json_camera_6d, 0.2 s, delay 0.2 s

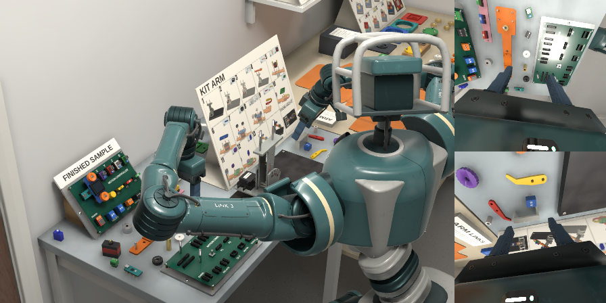R 223 -65 2078, -32 67 67, -52 46 -72, 71. L -109 109 1661, -3 86 52, 77 35 -53, 71. Base. Camera 1935, 0 -84 -54
{"right": {"position": [0.223, -0.065, 2.078], "rotation": [0.789, 0.580, -0.202, -0.522, 0.461, -0.718], "gripper": 0.071}, "left": {"position": [-0.109, 0.109, 1.661], "rotation": [0.633, -0.383, 0.672, 0.773, 0.346, -0.531], "gripper": 0.071}, "base": [0.000, 0.000, 0.000]}

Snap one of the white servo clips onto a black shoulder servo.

{"right": {"position": [0.221, -0.060, 2.082], "rotation": [0.760, 0.611, -0.220, -0.562, 0.449, -0.695], "gripper": 0.071}, "left": {"position": [-0.214, 0.117, 1.657], "rotation": [0.217, -0.526, 0.822, 0.976, 0.125, -0.177], "gripper": 0.071}, "base": [0.000, 0.000, 0.000]}
